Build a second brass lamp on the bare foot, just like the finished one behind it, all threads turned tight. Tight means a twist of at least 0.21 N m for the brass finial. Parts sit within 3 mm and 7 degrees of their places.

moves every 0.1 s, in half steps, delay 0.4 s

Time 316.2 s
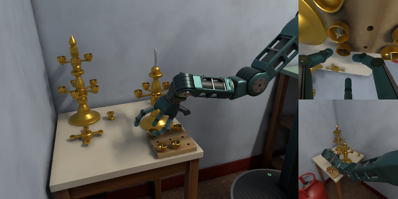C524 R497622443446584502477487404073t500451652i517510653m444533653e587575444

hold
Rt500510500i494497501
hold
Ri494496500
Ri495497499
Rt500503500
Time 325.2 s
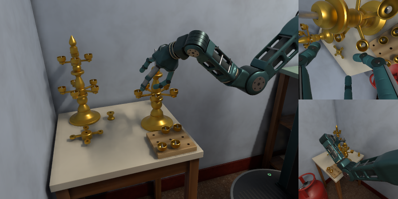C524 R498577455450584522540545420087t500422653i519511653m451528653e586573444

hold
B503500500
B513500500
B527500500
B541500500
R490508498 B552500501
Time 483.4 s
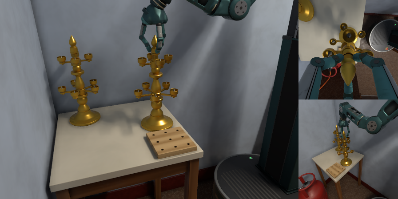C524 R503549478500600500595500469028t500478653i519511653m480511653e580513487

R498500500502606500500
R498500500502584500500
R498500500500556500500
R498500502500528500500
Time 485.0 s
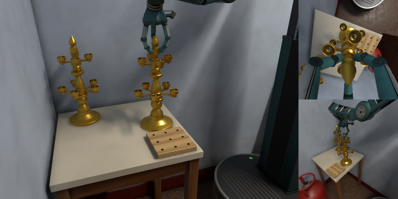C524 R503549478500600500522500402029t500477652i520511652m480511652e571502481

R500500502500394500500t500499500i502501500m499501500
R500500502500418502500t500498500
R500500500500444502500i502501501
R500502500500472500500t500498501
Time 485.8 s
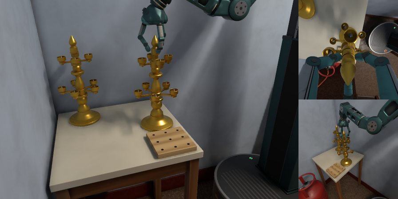C524 R503549478500600500600500494037t500473652i523513652m477513652e581515490

R500500500500502500500t500509500i493496500m507496500
R500500500500510500500t500512500i490494500m510494500
R500500500500530500500t500502499i498499499m502499499
R500502500500552500500t500505497i493496496m507496496
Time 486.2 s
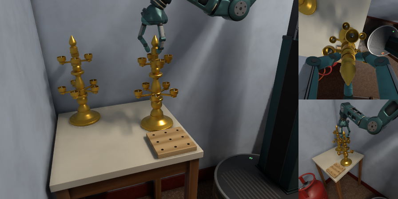C524 R503549478500600500600500495036t500474653i523513652m477513652e581515490

R500504500500578498500t500511494i486492492m515492492
R500502500500596500500t500515493i482490490m519489490
R500500498500606500500
R498500500500608500500
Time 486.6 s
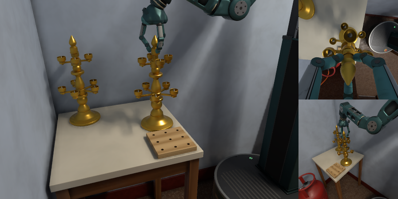C524 R503549478500600500597500476027t500478652i519511652m480511652e581514488

R498500500500610500500i484491491
R498500500502606500500
R498502500502584500500
R498500502500556500500
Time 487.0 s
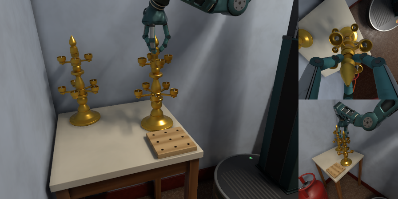C524 R503550478500600499557499418025t500479652i518510651m482511652e575508483

R498500502498530500500
hold
hold
hold
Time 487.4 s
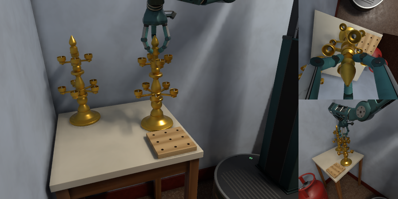C524 R503550478500600500500500400025t500479652i518510651m482511652e567497480

R498500502500496500500t500507497i492495496m509494496
R498500502500488500500t500501500i499500500m501500500
R498498502500470500500t500499500i501500500m499500500
R498498502498448500500t500498500i501500500m499501500
R500500500498422500500t500498499i501500499m498501499
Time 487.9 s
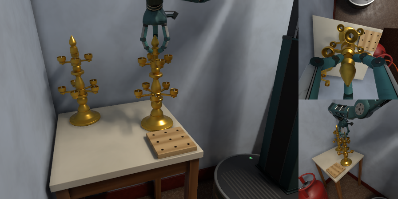C524 R503550478500600500496500400025t500479652i518510651m482511652e566495480

R500500500500402500500t500497500i501501500m498501500
R502500500500392500500t500497500i502501500m498501500
R502500500500390500500t500497500i502501500m498501500
R502502502500390502500t500498500i502501500m498501500
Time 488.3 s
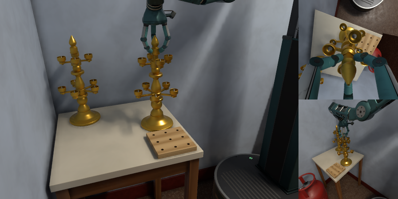C524 R503549478500600499530499405030t500477652i520512652m480512652e570502481

R500500502500396502500i502501500
R500500502500418500500m499501501
R500500500500444500500
R500502500500472500500t500499500
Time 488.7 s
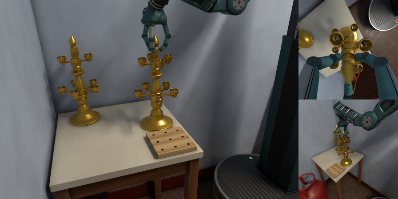C524 R503549478501600500583499445035t500474652i522513652m478513652e579513486

R500500500500490500500
hold
hold
R500500500500504500500t500502501i499499501m503498500
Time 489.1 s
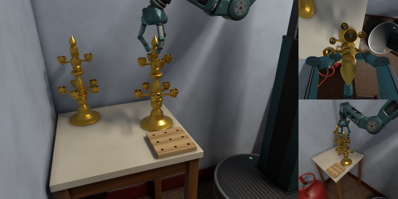C524 R503549478500600500600500495038t500473652i524514652m476514653e581515490

R500500500500510500500t500507501i494496501m508496500
R500502500500530500500t500512500i490494500m510494500
R500502500500552500500t500503498i496498498m504498498
R500504500500578500500t500507495i489494493m513493492
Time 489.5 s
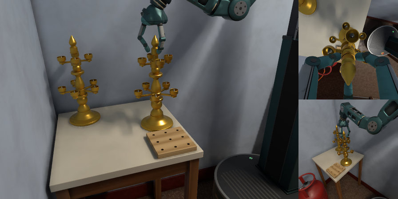C524 R503549478500600500600500495038t500473652i524514652m477513653e581515490

R500504500500598500500t500516491i480489487m522487485
R498502500500606500500m521488487
R498502502500610500500t500518491i479488488m523486486
R498502502500610500500t500520489i477486485m525485483
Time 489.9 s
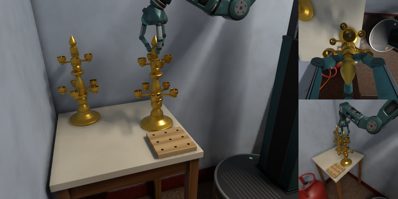C524 R503549478500600500595500470028t500478652i519511652m481511653e580514487

R498504502502604498500t500522488i474485483m528483481
R498504502502582498500
R500504502500558500500
R500504504500530500500
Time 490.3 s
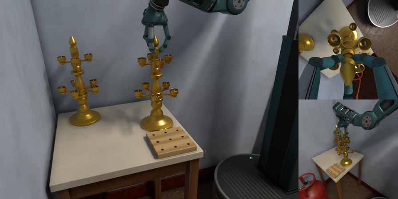C524 R503550478500600499548499412024t500479651i517510651m482510651e572505482

hold
hold
hold
R500500504498496500500t500512495i486492493m515491492
